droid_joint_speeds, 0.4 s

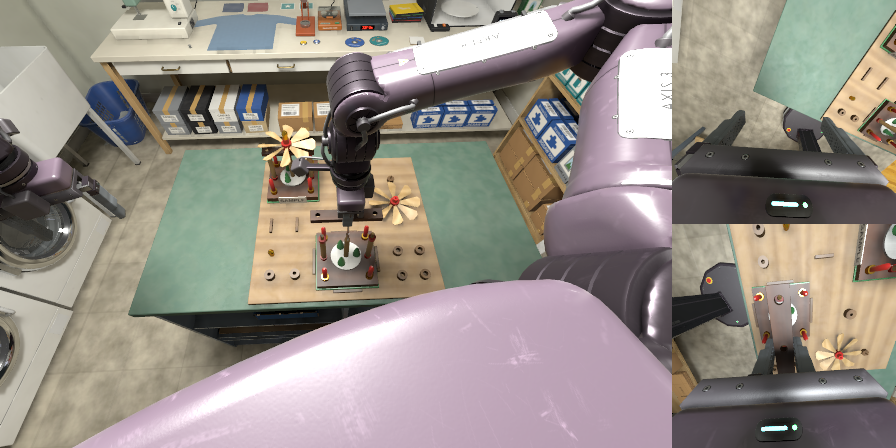R joints 112 45 -117 122 -73 7 95, 400 -174 249, 0 0 -100, 94 -35 0, 25. L joints 125 42 -131 90 -75 25 132, 531 293 323, 0 0 -100, 0 -100 0, 110. Torso joints 898. Base. Head -23 59. Camera 118 -27 734, 48 -21 -85, -39 -92 0

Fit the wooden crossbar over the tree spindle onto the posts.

[-0.06, 0.05, -0.04, 0.04, 0.04, -0.09, -0.01, 0.89, 0.00, 0.01, 0.00, 0.01, 0.00, 0.00, 0.00, 0.00, 0.000, 0.000, 0.000, 0.000, 0.00, 0.00]
